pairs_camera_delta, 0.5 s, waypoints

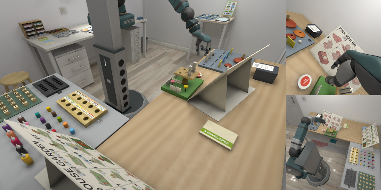R 361 -256 921, 5 82 57, 76 34 -55, 16, tips 15 25 125, 15 69 125, 6 43 74. Base. Camera 1357, -2 -79 -62

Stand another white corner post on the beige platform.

position x=+102 y=-56 z=+150 rotation rx=+9.7 ry=+2.4 rz=-4.4 grip=-1 thumb thumb_x=+0 thumb_y=+0 thumb_z=+0 index index_x=+0 index_y=+0 index_z=+0 middle middle_x=+0 middle_y=+0 middle_z=+0 | base forward=+0 left=+0 turn_left=+0.0
